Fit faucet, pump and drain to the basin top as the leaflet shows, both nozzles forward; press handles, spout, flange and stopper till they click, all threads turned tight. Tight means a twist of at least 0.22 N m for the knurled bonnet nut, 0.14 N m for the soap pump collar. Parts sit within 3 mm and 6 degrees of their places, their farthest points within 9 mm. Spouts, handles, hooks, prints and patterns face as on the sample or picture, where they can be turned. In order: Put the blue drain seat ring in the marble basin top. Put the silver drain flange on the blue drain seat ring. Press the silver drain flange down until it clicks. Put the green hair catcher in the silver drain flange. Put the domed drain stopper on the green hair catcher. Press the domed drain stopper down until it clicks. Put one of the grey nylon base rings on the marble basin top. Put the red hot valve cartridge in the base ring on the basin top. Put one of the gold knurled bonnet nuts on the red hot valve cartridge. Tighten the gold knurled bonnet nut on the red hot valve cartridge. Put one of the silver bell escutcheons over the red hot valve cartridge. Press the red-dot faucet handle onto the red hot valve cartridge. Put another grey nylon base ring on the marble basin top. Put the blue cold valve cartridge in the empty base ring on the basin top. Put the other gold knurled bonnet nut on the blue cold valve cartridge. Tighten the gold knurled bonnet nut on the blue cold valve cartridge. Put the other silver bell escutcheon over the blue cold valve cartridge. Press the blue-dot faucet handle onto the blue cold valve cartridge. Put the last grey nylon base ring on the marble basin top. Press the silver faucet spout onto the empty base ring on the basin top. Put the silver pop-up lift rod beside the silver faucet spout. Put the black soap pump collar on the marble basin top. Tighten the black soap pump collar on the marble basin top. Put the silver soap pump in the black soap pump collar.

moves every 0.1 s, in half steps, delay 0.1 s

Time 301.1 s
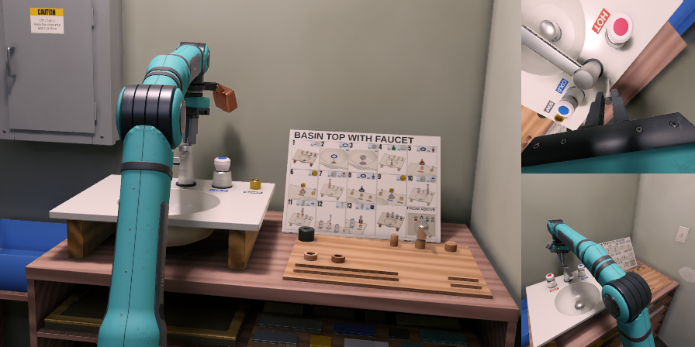C512 R453571667497600498432499573015

hold
hold
R500496500500500500500
R500494500
R500498500
R501504497
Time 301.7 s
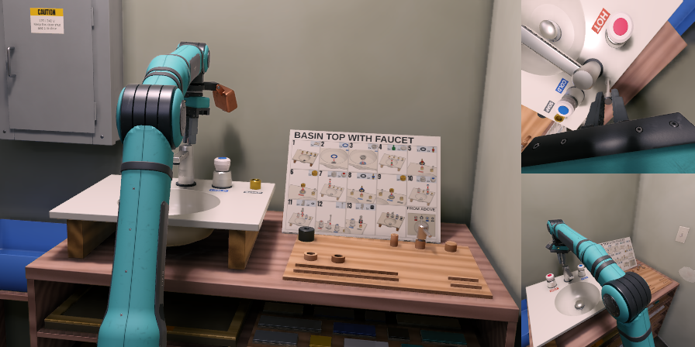C512 R453571667497600498431500573015

R501510497
R501512497
R499516498
R500498500500500500500
R500498500497500499500
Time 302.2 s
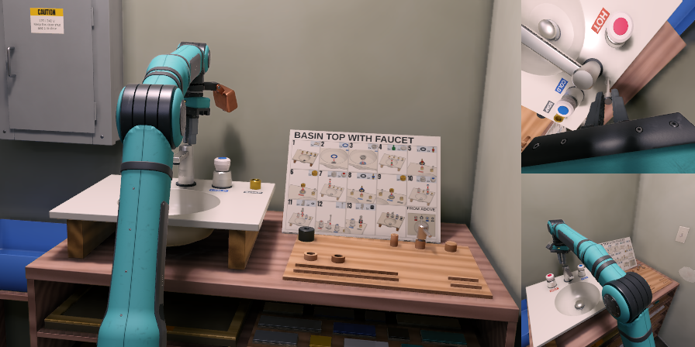C512 R453571667497600499432499573015

hold
R499498498500500500500
hold
hold
R498498496
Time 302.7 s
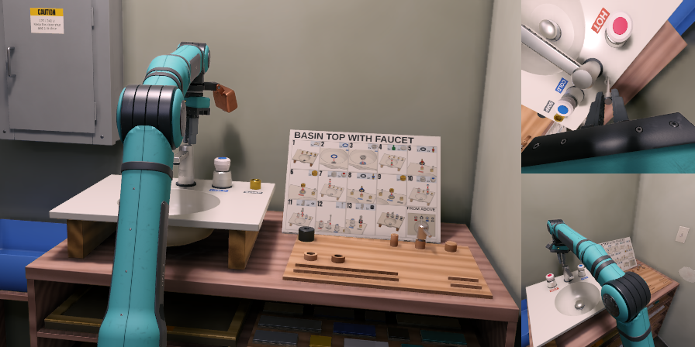C512 R453571667497600498432499573015

R498496494
R495494493498500501500
R495498493
R496502495
R498508496
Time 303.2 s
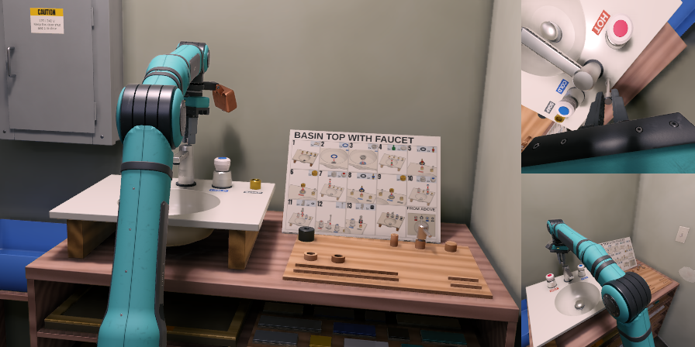C512 R453571667497600497432500573015

R501510497
R501512497
R501512497
R501512497501500497500
R502512499
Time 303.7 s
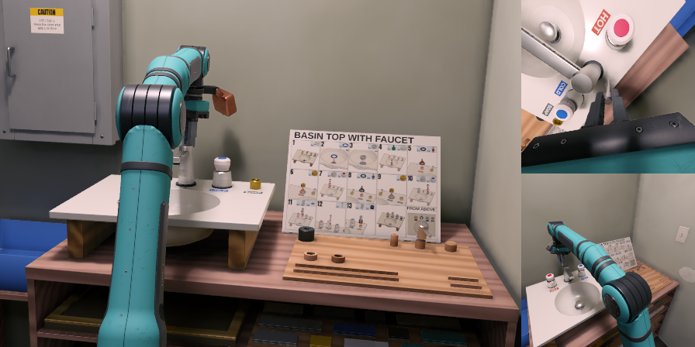C512 R453574666496600497431500573015

R502512499
R502512499
R501512497
R501510497
R501512497
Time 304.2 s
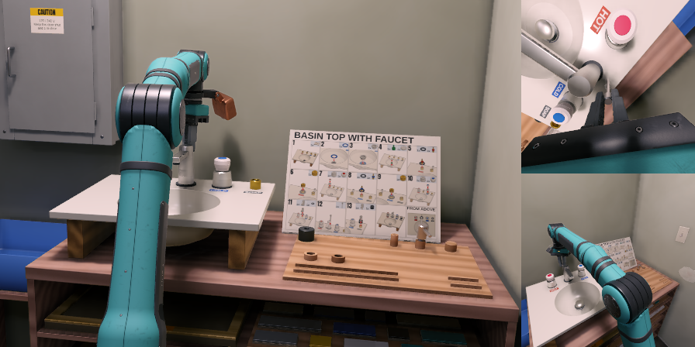C512 R453577666497600497431500573015

R502510499
R501508497
hold
hold
hold
